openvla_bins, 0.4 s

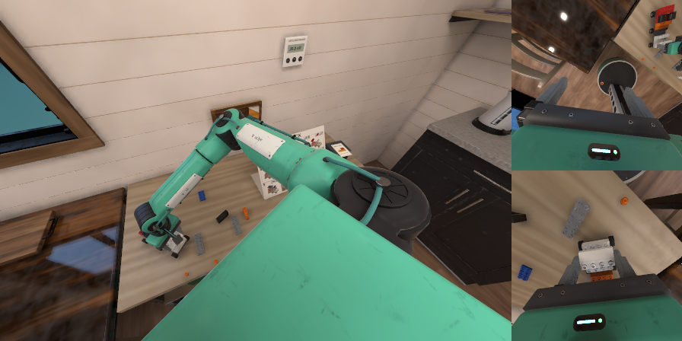R -328 278 684, -1 65 76, -36 70 -61, 63. L -501 279 148, 0 66 75, 70 -54 48, 110. Base. Head -46 49. Camera 797, 0 -66 -75

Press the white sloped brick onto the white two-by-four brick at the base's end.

127 140 143 126 128 128 116 128 128 128 128 128 128 255 128 128 128 128 128
